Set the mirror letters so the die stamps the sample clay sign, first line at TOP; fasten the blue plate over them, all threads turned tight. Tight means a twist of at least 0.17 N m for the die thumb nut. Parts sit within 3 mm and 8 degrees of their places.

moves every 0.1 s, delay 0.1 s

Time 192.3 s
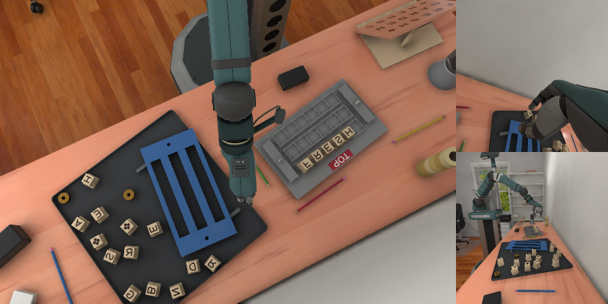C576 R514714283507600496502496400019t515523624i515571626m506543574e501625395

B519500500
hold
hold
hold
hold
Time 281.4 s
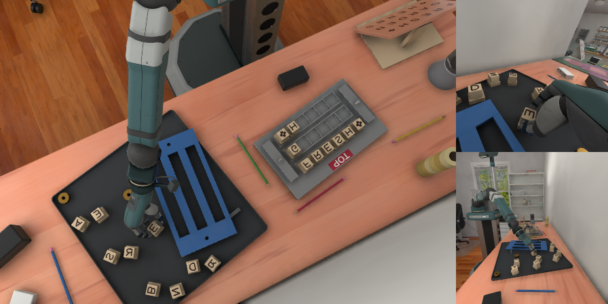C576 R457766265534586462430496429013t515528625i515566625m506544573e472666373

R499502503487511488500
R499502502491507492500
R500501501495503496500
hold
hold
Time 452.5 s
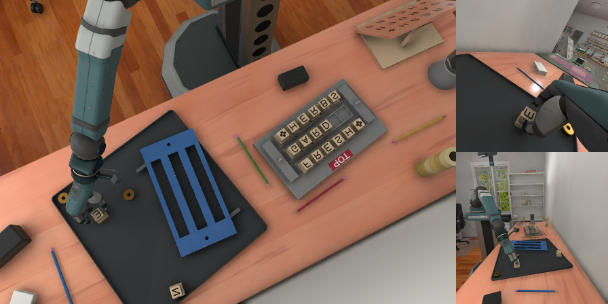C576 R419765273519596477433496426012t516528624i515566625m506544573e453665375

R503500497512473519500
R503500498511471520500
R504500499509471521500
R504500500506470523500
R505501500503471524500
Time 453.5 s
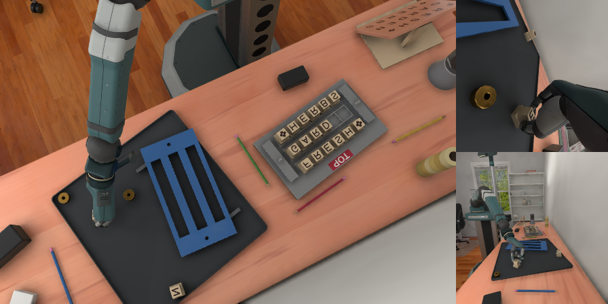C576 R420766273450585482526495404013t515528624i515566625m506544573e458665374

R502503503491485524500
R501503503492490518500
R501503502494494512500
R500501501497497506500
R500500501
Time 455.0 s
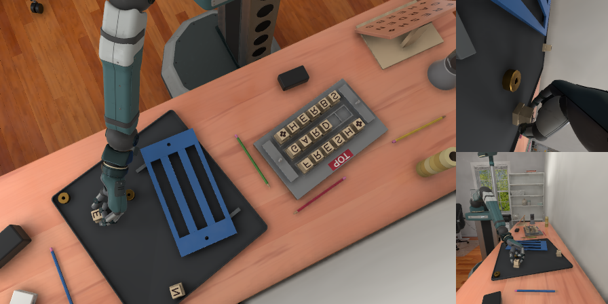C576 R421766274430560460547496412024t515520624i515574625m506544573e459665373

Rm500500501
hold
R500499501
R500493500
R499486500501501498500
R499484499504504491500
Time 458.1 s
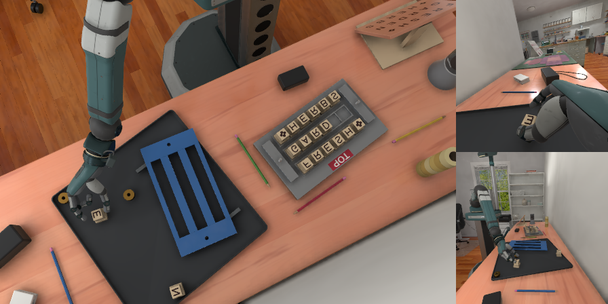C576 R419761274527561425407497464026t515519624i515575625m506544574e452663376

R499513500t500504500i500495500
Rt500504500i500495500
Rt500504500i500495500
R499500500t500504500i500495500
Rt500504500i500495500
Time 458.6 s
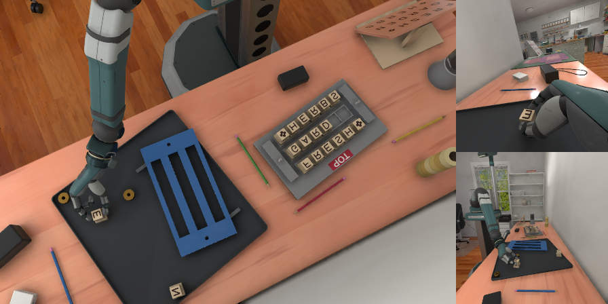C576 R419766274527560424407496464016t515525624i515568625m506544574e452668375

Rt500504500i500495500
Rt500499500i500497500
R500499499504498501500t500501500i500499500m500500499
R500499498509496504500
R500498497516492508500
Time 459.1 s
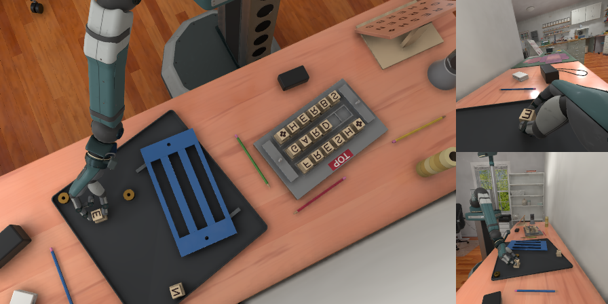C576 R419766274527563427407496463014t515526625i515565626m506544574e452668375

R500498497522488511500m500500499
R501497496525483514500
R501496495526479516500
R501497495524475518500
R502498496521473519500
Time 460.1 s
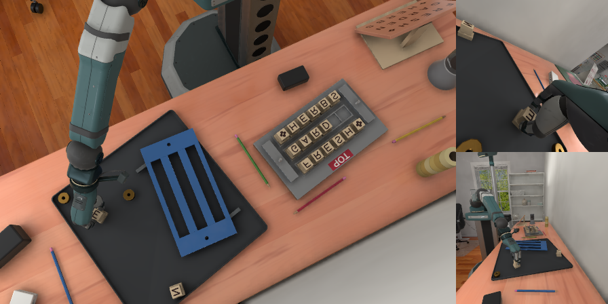C576 R419765273497600497466496406013t515526625i515565626m506544573e454669374

R504501500504474520500
R503501501502481516500i500499499
R502501501501487511500
hold
R500498500500498502500
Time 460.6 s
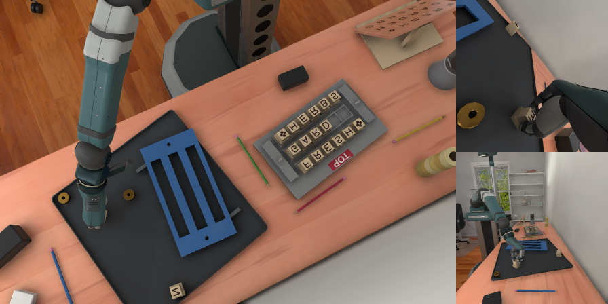C576 R419766273470595496502497400013t515526625i515565625m506544573e456668373

R500492500
R500483500
R501472500
R503464501
R512462502500499499500
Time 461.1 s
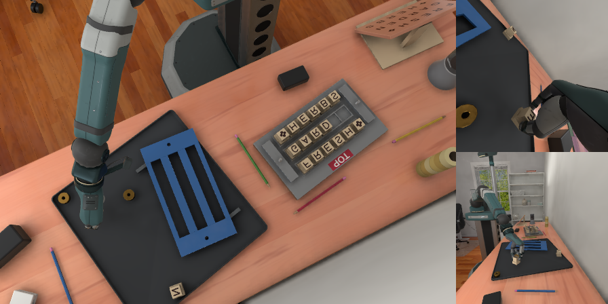C576 R420758273470595496503496400013t515526625i515565625m506544573e457663374

R524464504501498499500
R538466506501496499500
R548467508501495498500
R554470510501495498500
R557472510502494497500
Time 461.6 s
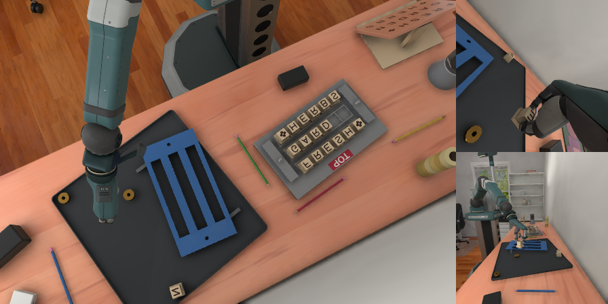C576 R436740275472596495508497400013t515526625i515565625m506544573e464645379

R559474509502494498500
R560474509502493498500
R560475510502493498500
R560474510502493498500
R560474509502493498500
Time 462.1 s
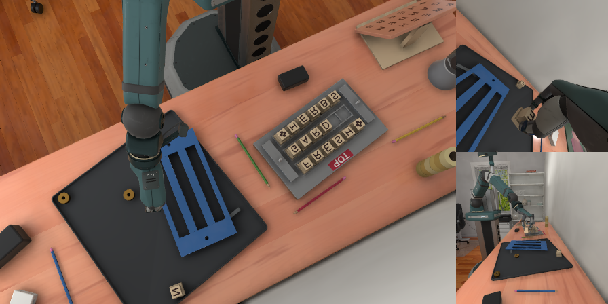C576 R466727281476597494520499402013t515526625i515565625m506544573e476631386

R559475509502493498500
R555477508502494498500
R549480508501494498500
R537485506501495499500
R526489504501497499500
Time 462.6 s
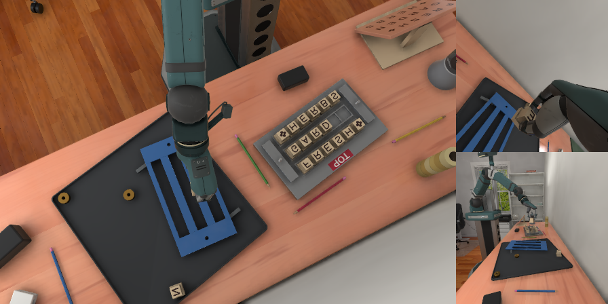C576 R492715285480598493532500405013t515526625i515565625m506544573e486622392

R514494502
hold
R501500500
hold
B499500500
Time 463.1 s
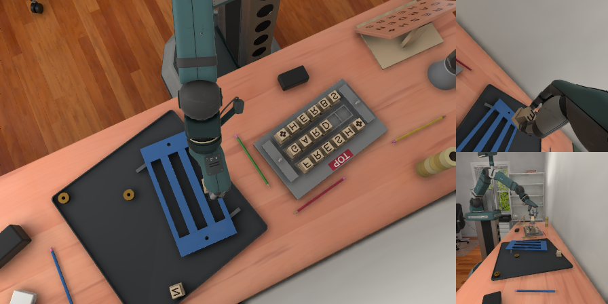C576 R497713286481598494533501406013t515526625i515565625m506544573e489621394

B490500500
B475500500
B462500500
B459500500
B467500500
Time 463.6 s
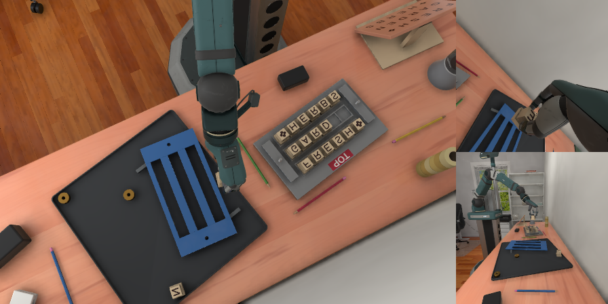C576 R507713291480598494533501406013t515526625i515565625m506544573e496621397

hold
hold
hold
hold
hold
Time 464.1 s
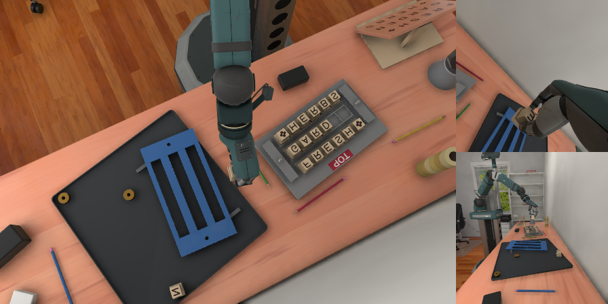C576 R512714293481598494533501406013t515526625i515565625m506544573e504621401

hold
hold
hold
hold
R506502505500499500500t500503499i500498500m500500499
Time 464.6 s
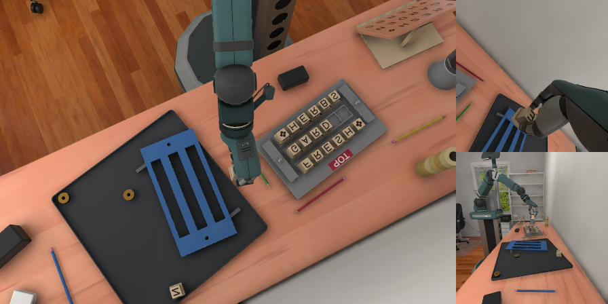C576 R512713293481598494533501406013t515526625i515565625m506544573e504621401

R515506511499498499500m500500498
R528511519499496499500t500504499i501497500m500500497
R538515526499495498500i501496499
R546518532499493498500
R551520536499492498500i500496499
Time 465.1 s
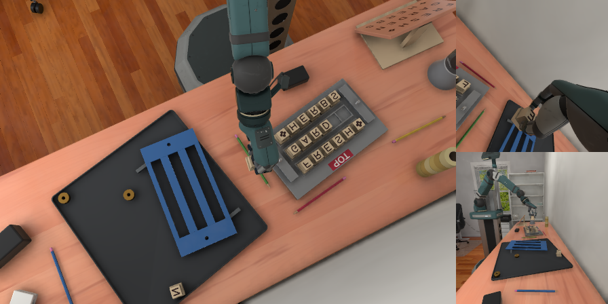C576 R524718301483598491538499408012t515527624i516565625m507544570e507619404

R554521538499492498500
R554521537499492497500
R554521537499491497500
R554521537499491497500
R555522537499491497500
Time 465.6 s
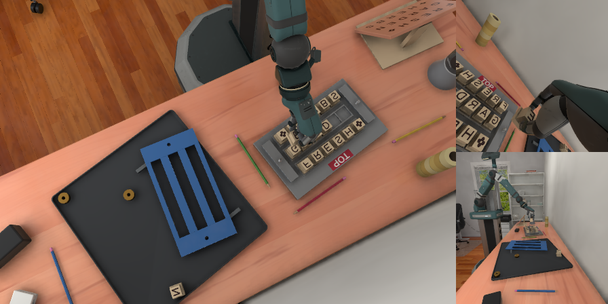C576 R551729320488598487552495415012t515527624i515565625m507544570e516617409

R554523537499490497500
R551523535499490497500
R546524532500492497500
R538528526500493498500
R528531519500495498500
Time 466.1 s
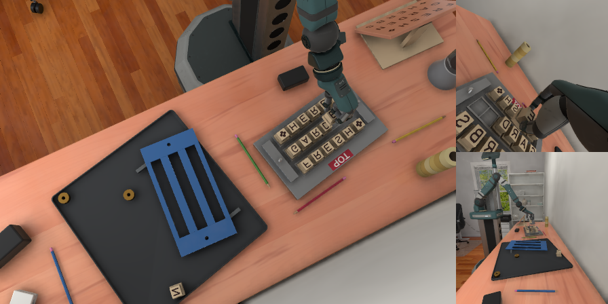C576 R575741337495599484564491424012t515527624i515565625m507544570e528620410

R516529511
R507523505500499499500
R502513502
hold
hold
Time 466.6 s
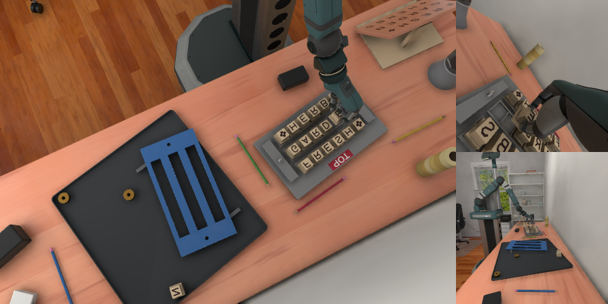C576 R581752340497599484567490426012t515527624i515565625m507544570e535627406

hold
hold
R500507500
R500514500500501499500
R500519500
R500517500
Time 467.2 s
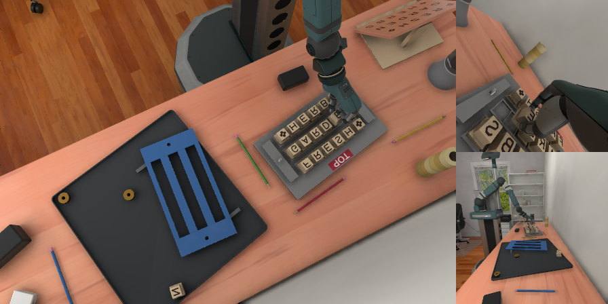C576 R581756341498599484566490426012t515527624i515565625m507544570e536629405

R500513501
R500507500
R499503500
R498501500
R498500501500501500500
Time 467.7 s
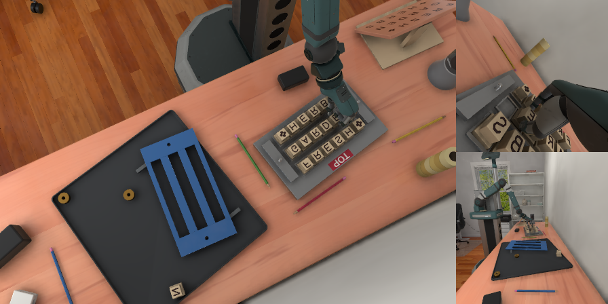C576 R581761340498599484566489426012t515527624i515565625m507544570e538633402

R499501501501501500500
R501502499503500502500
R502504498505500503500
R503504498504499503500
R503503500503499502500
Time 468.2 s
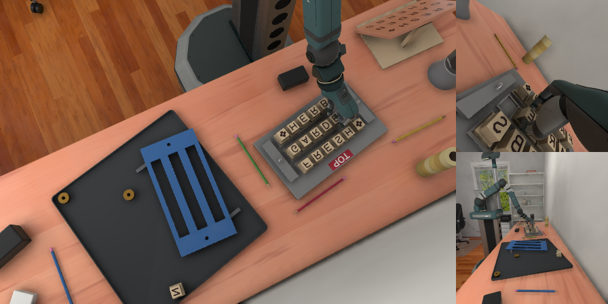C576 R581762340495599488566495425012t515527624i515565625m507544570e538634402

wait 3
Rt500502500i500499500
Rt501500500i500500501
Rt500498500i500502500
Rt500496500i500504500
Rt500496500i500504499
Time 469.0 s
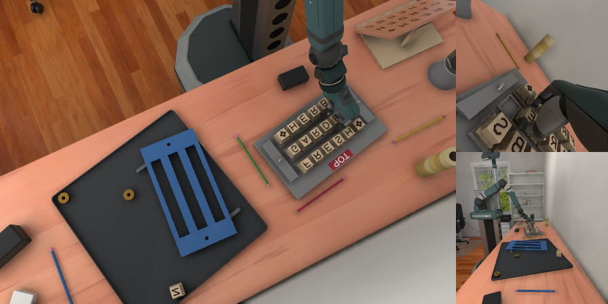C576 R582762340494599490567497426014t515526625i515565626m507544570e538634401

Ri500504500m500500501
Rt500499500i500503500m500500502
hold
R500496500m500500502
R500490500m500500502
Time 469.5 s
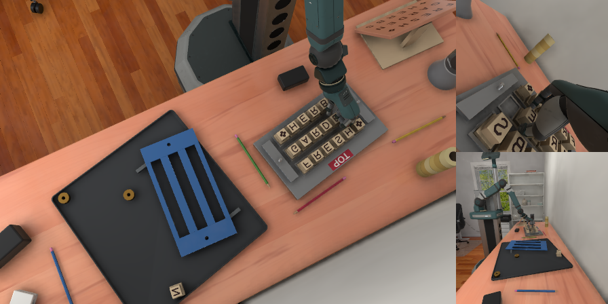C576 R582763340494599490567497426020t515522625i515570625m507544571e539635401

R500480500
R500470500m500500502
R500463494500501500500
R500459484501503499500
R500456473502505499500
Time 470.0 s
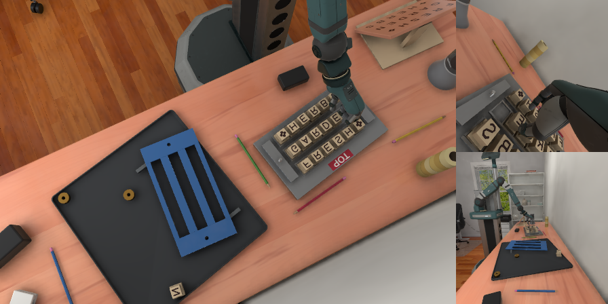C576 R582751340494599490566496425020t515522625i515571625m507544574e535627406

R500453465502507498500
R499453461502507498500
R499453458502507498500
R499457460502507498500
R499461463502506498500
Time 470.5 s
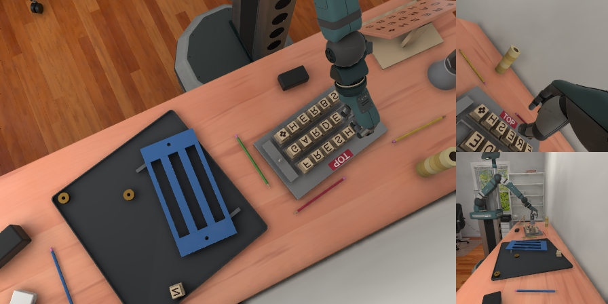C576 R582728323496600494558498418020t515522625i515571625m507544574e530622408

R499469471501505499500
R499477479501503499500
R499487488500502499500
hold
hold
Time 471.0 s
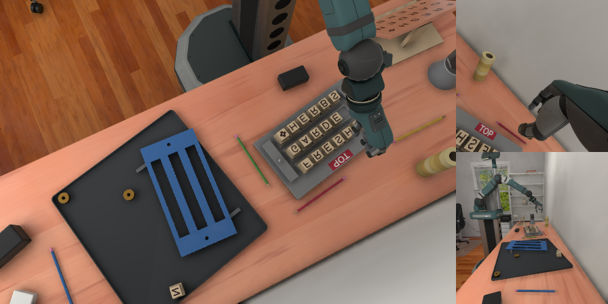C576 R582714310497600497551498414020t515522625i515571625m507544574e528624405

R500500500
hold
B502500500
R500500501 B508500500
B517500500
B528500500
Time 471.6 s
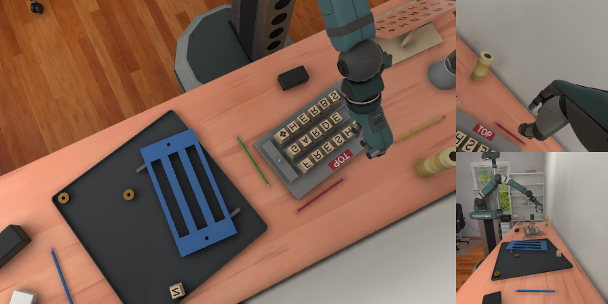C576 R581714309497600496551498414020t515522625i515571625m507544574e527624405

B537500499
B545500499
B552500499
B559500500
B564500500
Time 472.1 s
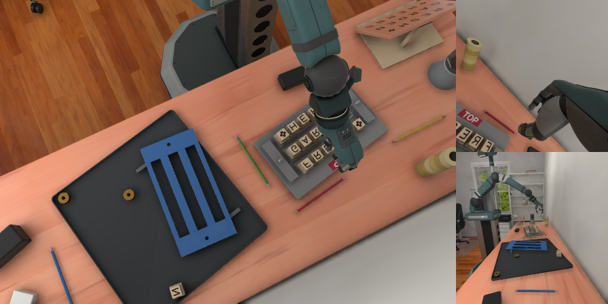C576 R564714300498600496551498414020t515522625i515571625m507544574e510624396

B569500500
B572500499
B574500499
B574500499
B574500499
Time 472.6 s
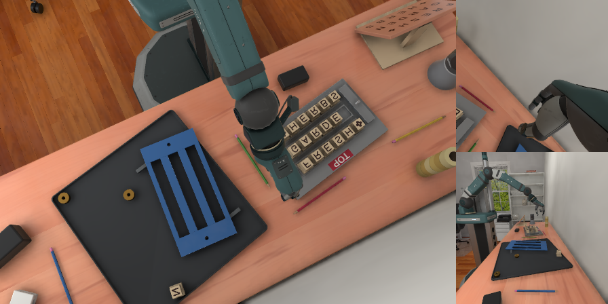C576 R532714284498600496551498414020t515522625i515571625m507544574e478624380

B572500499
B569500500
B564500500
B558500500
B552500499
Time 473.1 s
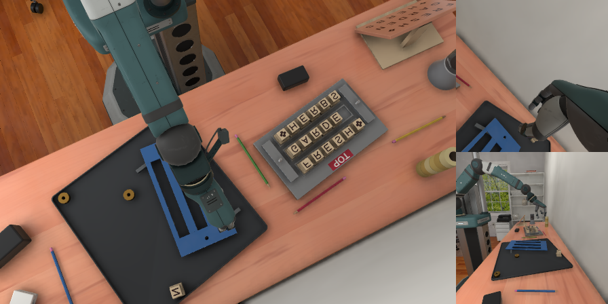C576 R499714268498600496550498414020t515522625i515571625m507544574e446624364

B545500499
B536500500
B526500500
B517500500
hold
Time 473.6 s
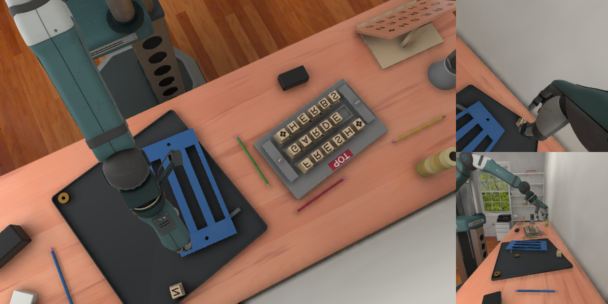C576 R480714259498600496550498414020t515522625i515571625m507544574e427624355

hold
hold
hold
hold
R499505496500501500500t501496500i500505500
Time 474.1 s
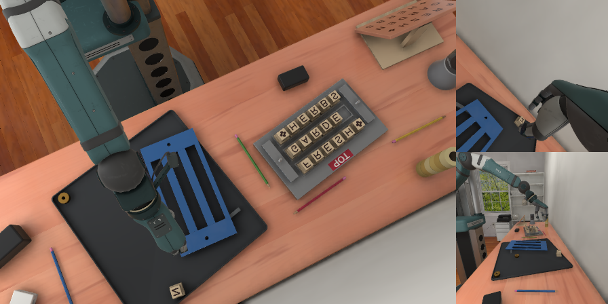C576 R478714258498600496550498414020t515522625i515571625m507544574e425624354

R499511490500502499500t501494500i500507500
R497521481500504499500
R496528474500505498500
R495536467501506498500
R495541463501507497500t500499500
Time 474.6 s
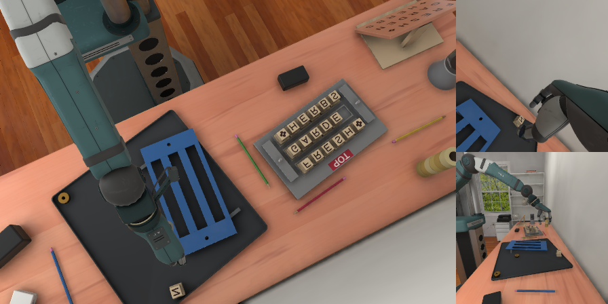C576 R477721251499600497546498411029t515517625i515578625m507544574e426631348

R494544461500507497500
R493544461499507497500
R494542464499506497500
R495540469500505497500
R496538477500504498500
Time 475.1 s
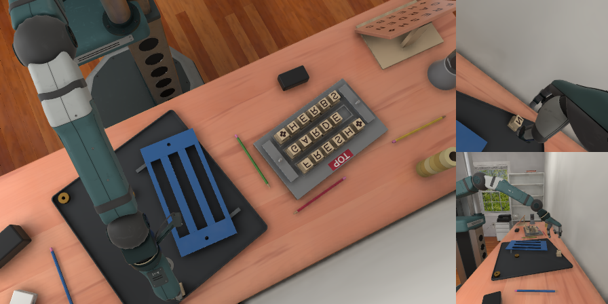C576 R475743232503600498536497407030t515516625i515578625m507544574e428657334

R497536485499503498500
R498529492
R499520496
R500510499500500500500
hold
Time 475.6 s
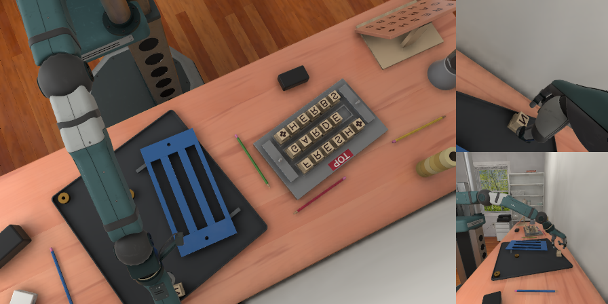C576 R474759225506600498531496405030t515516625i515578625m507544574e428678330

hold
R500503500497499500500t500506500i500495500
R500506501495499499500
R500508501493498499500i500495500
R499509501492498499500t500505500i500495500
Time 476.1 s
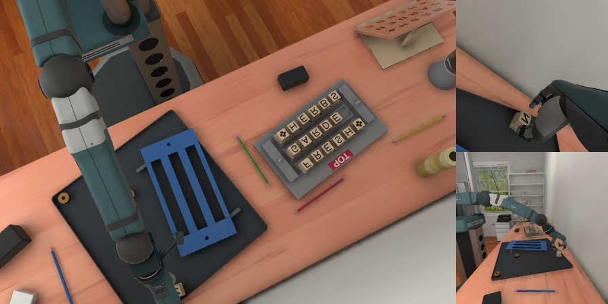C576 R474761225506600495532493406025t515519625i515574625m507544574e428678330

R499510501492498499500t500504500i500495500
R499507501494498499500t500504500i500495500
R500504501496499500500t500505500i500495500
Rt500505500i500495500
Rt500505500i500495500
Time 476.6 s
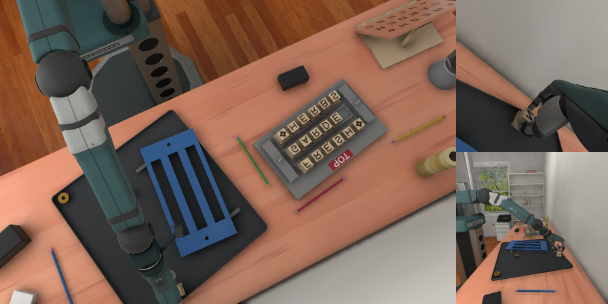C576 R474765225508598484535482408015t516525625i516567626m507544574e428675330

R499500501t500501499i500498499
R494498503500501500500m500500499
R488497506
R481496510500502500500i500499500
R477498512501504499500m500500499
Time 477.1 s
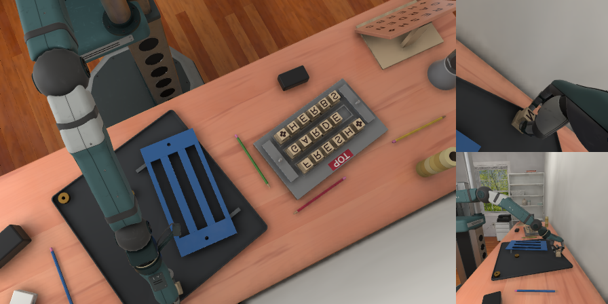C576 R472764226508598483534482408013t515526624i515565625m507544574e427672330

R482502509501506496500t500502500
R490504504502509492500
R495504500503514486500
R496502500504518481500
R496502501502521476500
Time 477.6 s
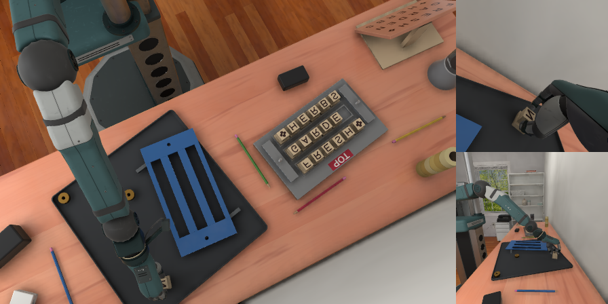C576 R465765229516597484519481404013t516527624i515566625m507544573e424666330

R496502502500522473500
R496503502497521471500
R496503502494519470500
R496504503491516470500
R496505503489514470500
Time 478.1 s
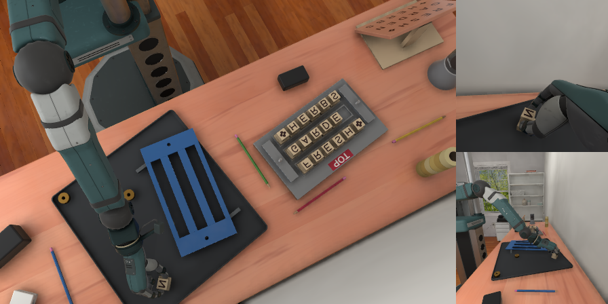C576 R465766230552580471475482405013t515527624i515566626m507544573e423666330

R497506503488510472500
R498505502488507475500
R499504502490505481500
R499503501493503487500
hold
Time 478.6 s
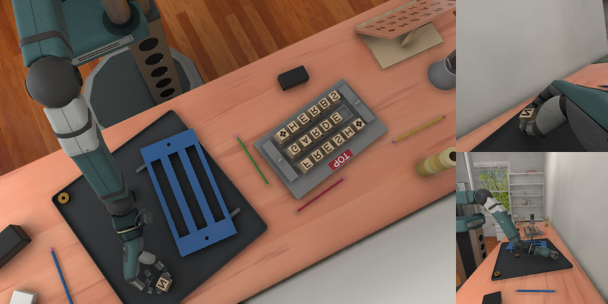C576 R464766230574544449451482414013t515527624i515566626m507544573e423678328

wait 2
Rt500501500
Rt500501500i500499500
Rt500499500i500501500
Rt500497500i500503500
Rt500494500i500506500
Rt500489500i500511500m500500501
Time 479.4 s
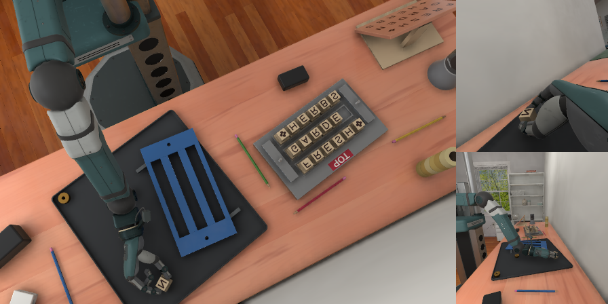C576 R464767230576538447450482415016t515525624i515568626m507544573e423680328

Rt500492500
hold
Rt500498500
hold
R500498500
R500492500
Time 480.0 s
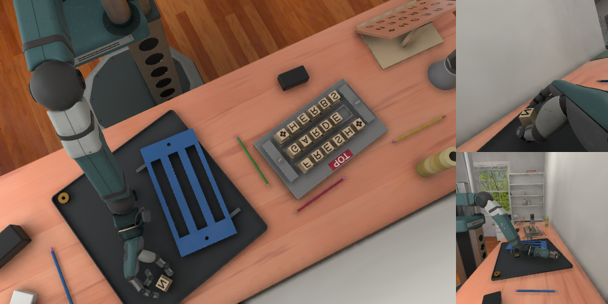C576 R464767230576538447450482415030t515516624i515578626m507544574e423680328

R500486500500500501500
R501484500504498509500
R501486499509496519500
R503488497513492528500
R503491497515488534500
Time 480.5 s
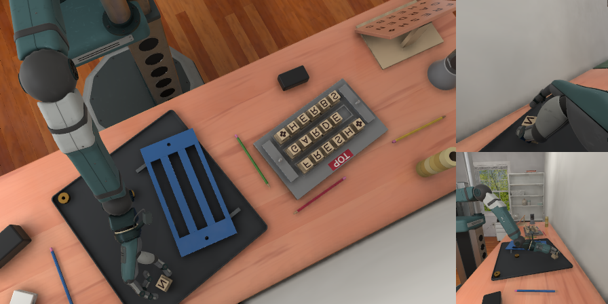C576 R464761230570555453456481412030t515516624i515578626m507544574e423671329

R504493497513483538500
R504494497510479538500
R505496498505475537500
R505497499501472536500
R505498500496470534500
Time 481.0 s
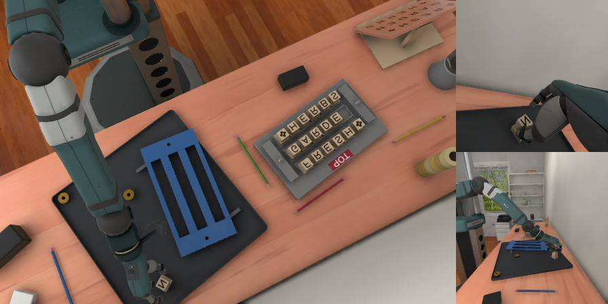C576 R465760229530594482502481402030t515516624i515578626m507544574e423661331

R505499501493469532500
R505501503488469531500
R504502504484469529500
R503502505479471528500
R503502505476473526500
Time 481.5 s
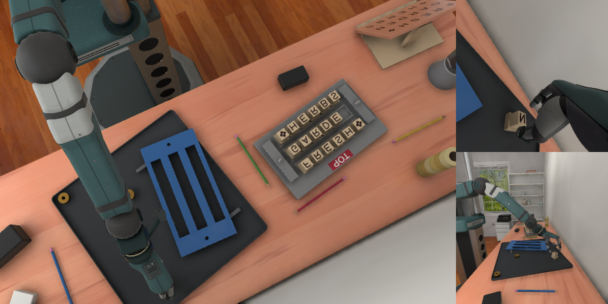C576 R465760230488594467562481423030t515516624i515578626m507544574e426661332

R501503505474478522500
R501503505475483518500
R500503504480488513500
R500502502486493509500
R500501501493497505500
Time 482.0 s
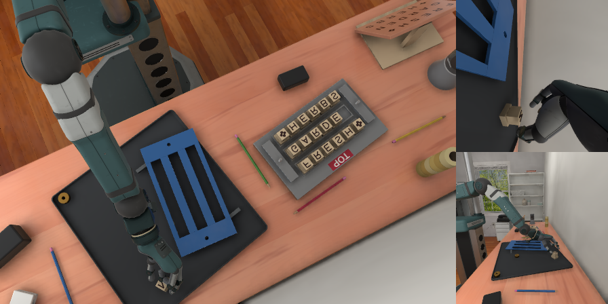C576 R466760230477566429588482455030t515516624i515578626m507544574e428661333

hold
hold
R500500500500500500500
Rt500506500i500495500
R500503500503500501500
R500505500507501502500i500495500
